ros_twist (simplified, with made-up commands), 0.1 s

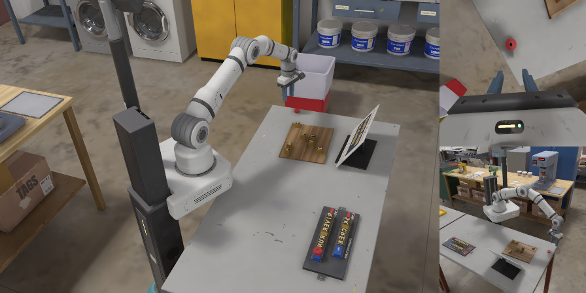R 738 184 75, 0 0 -100, -99 -12 0, 40. Base. Camera -589 -1168 1244, 44 66 -61, 79 -60 -9

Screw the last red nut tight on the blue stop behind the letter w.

twist: {linear: {x: 0.000, y: -0.040, z: -0.004}, angular: {x: 0.00, y: 0.00, z: 0.00}}
gripper: {position: 0.040}
cmd_vel: {linear: {x: 0.000, y: 0.000}, angular: {z: 0.00}}
